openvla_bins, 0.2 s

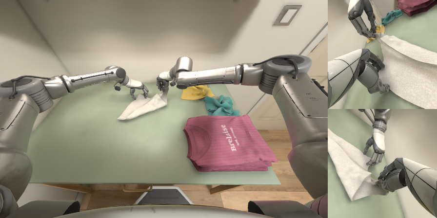R -2 -129 740, 1 54 84, -82 -48 32, 0, tips 19 50 133, 26 67 135, 6 62 136, -11 59 132. L -165 -82 795, 3 65 76, -95 26 -18, 56, tips 13 -15 134, 25 -87 136, 6 -87 136, -11 -87 131. Base. Head 0 49. Camera 1328, 0 -65 -76

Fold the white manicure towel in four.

128 128 128 128 128 128 0 128 128 128 128 128 128 128 128 128 128 128 128 128 130 131 128 127 129 136 128 128 128 128 128 128 128 128 128 128 128 128 128 128 128 128 128
